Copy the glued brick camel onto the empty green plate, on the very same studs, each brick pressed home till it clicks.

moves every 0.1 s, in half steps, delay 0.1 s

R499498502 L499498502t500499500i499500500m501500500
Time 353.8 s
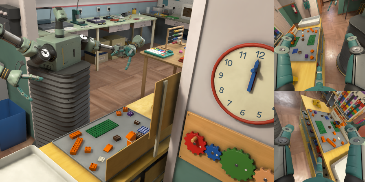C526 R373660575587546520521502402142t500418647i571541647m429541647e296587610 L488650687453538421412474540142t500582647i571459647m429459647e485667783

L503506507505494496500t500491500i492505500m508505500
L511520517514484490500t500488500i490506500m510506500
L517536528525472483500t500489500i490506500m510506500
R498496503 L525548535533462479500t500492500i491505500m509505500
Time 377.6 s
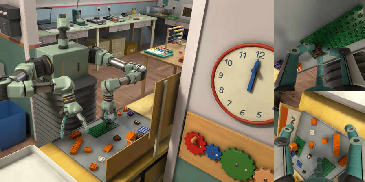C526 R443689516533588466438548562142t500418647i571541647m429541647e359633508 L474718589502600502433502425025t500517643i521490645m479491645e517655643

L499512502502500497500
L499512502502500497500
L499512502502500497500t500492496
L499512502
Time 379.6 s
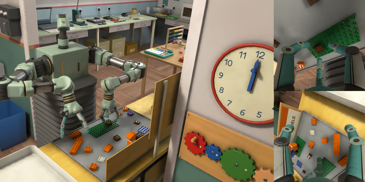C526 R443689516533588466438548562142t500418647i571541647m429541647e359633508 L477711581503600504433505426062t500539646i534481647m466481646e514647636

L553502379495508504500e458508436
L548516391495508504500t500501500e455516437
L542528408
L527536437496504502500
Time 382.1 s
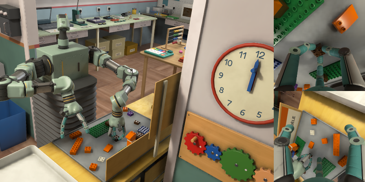C526 R443689516533588466438548562142t500418647i571541647m429541647e359633508 L489723554500600500429500430025t500516644i520492646m479491645e503655623

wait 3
L498478503
L494458508
L473438526497496501500
L451434549496494502500
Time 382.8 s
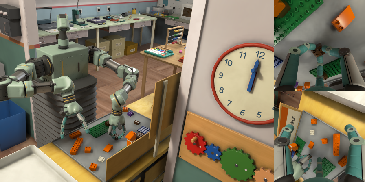C526 R443689516533588466438548562142t500418647i571541647m429541647e359633508 L488719554500600500429500430025t500516644i520492646m479491645e504653623

L423448574496492502500t500489495i475509487m524509488
L407468590498490503500e528508540
L402490594498490503500
L409502586498490503500
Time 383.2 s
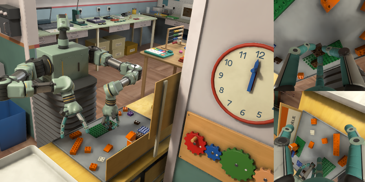C526 R443689516533588466438548562142t500418647i571541647m429541647e359633508 L474711568499600498433497426025t500516644i520491646m479491645e510651630

L432512567
L452514547501496503500
L472516527502498501500
L487516513
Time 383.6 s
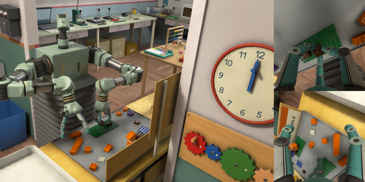C526 R443689516533588466438548562142t500418647i571541647m429541647e359633508 L464714577498600497436496424025t500516644i520491646m479491645e511655632

L495514504504500498500
L499512502
L499508502
hold
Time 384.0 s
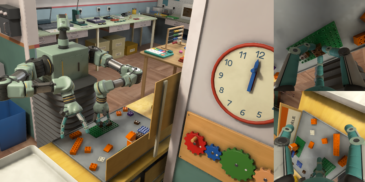C526 R443689516533588466438548562142t500418647i571541647m429541647e359633508 L463716577499600499436498424025t500516644i520491646m479491645e510656631

hold
Li474508487m525508488
hold
hold
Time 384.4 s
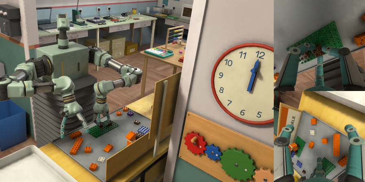C526 R443689516533588466438548562142t500418647i571541647m429541647e359633508 L463717577499600499435498424025t500516644i520491646m478490645e510656631

L501500503
L499504504
L499508504501500498500
L499510504502500497500
L499512502
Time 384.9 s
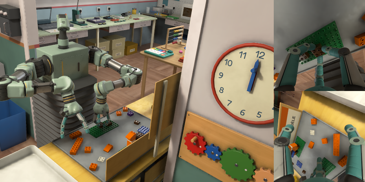C526 R443689516533588466438548562142t500418647i571541647m429541647e359633508 L463718577499600499435499424025t500516644i520491646m478490645e509656631

L499512502502500497500t500490495i474509486m526509487
L499512502
L499510502502500497500
L499510502
